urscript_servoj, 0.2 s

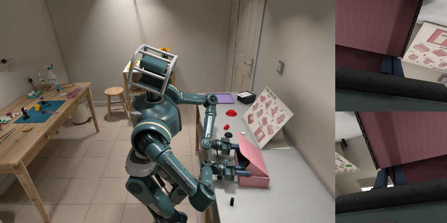R joints 60 35 -107 111 -36 -86 -70, 515 -110 98, 100 1 -4, -1 100 1, 16. L joints 76 24 -125 110 -24 -95 -57, 515 90 96, 100 -1 -5, 1 100 -1, 2. Torso joints 382. Base. Camera 262 -968 935, -15 86 -49, 99 14 -5
servoj([1.0457, 0.6029, -1.8593, 1.9444, -0.6329, -1.5046, -1.2266]) # right
rq_move(218) # right
servoj([1.3183, 0.4218, -2.1855, 1.9117, -0.4177, -1.6634, -1.0000]) # left
rq_move(250) # left
set_torso([0.382])
set_base([0.000, 0.000, 0.0000])

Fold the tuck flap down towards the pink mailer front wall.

servoj([1.0397, 0.6474, -1.9047, 2.0932, -0.6466, -1.6051, -1.2652]) # right
rq_move(162) # right
servoj([1.3187, 0.4225, -2.1851, 1.9119, -0.4180, -1.6656, -0.9999]) # left
rq_move(255) # left
set_base([0.000, 0.000, 0.0001])
